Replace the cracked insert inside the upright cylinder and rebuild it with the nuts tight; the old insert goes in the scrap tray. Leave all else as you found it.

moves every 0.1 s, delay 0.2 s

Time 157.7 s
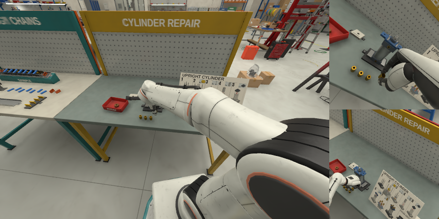C543 R485623380501600506514494599003t521548676i523581678m509562594r486558583l470558575e537531258

R492457524500509500500
R491458527500510499500m500501498r500502499
R491461530500511499500
R490463533500512500500
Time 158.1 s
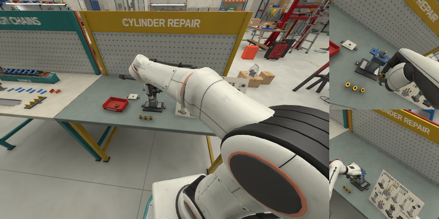C543 R483603389502600506526494596003t521548676i523581678m509563590r485560580l469559573e533531265

R489468535500513500500
R489471538500514499500
R489480538500514499500
R490490535501513500500
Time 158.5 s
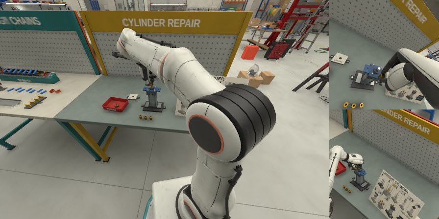C543 R478586403503600505543495590004t521548676i523581678m509564589r486561580l469560572e522533281

R493508524501508500500
R497521513501504500500
R500525504501502500500
R502521500
